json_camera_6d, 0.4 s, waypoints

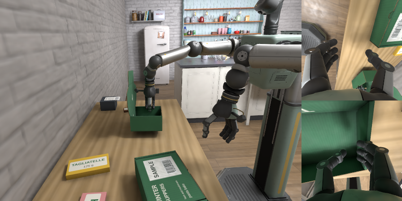R -6 49 1215, 0 94 35, 2 -35 94, 26, tips 0 -23 145, 23 21 147, 0 21 146, -23 20 147. L 256 136 746, -21 92 33, -95 -13 -27, 72, tips 0 46 145, 23 -44 147, 0 -44 147, -23 -44 147. Base. Camera 541, -3 -94 -34
{"right": {"position": [-0.006, 0.049, 1.215], "rotation": [-1.000, -0.005, 0.024, 0.024, -0.350, 0.937], "gripper": 0.026, "thumb": [0.000, -0.023, 0.145], "index": [0.023, 0.021, 0.147], "middle": [0.000, 0.021, 0.146], "ring": [-0.023, 0.020, 0.147]}, "left": {"position": [0.256, 0.136, 0.746], "rotation": [0.208, 0.369, -0.906, -0.954, -0.126, -0.270], "gripper": 0.072, "thumb": [0.000, 0.046, 0.145], "index": [0.023, -0.044, 0.147], "middle": [0.000, -0.044, 0.147], "ring": [-0.023, -0.044, 0.147]}, "base": [0.000, 0.000, 0.000]}

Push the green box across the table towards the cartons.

{"right": {"position": [-0.006, 0.056, 1.219], "rotation": [-1.000, -0.005, 0.023, 0.024, -0.339, 0.940], "gripper": 0.026, "thumb": [0.000, -0.023, 0.145], "index": [0.023, 0.022, 0.146], "middle": [0.000, 0.021, 0.147], "ring": [-0.023, 0.025, 0.148]}, "left": {"position": [0.256, 0.135, 0.746], "rotation": [0.208, 0.370, -0.906, -0.954, -0.128, -0.271], "gripper": 0.072, "thumb": [0.000, 0.046, 0.145], "index": [0.023, -0.044, 0.147], "middle": [0.000, -0.044, 0.147], "ring": [-0.023, -0.044, 0.147]}, "base": [0.000, 0.000, 0.000]}
